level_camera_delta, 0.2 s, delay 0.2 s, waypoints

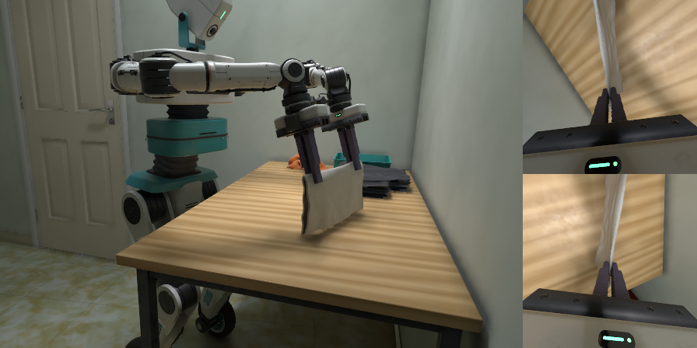R 131 193 814, 24 95 -21, 72 -32 -62, 7. L 270 193 975, 24 95 -21, -72 32 62, 7. Base. Camera 1120, 0 22 98, 100 -2 0

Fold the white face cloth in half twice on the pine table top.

R490510515495500494501 L490510515494500494501 B500500500
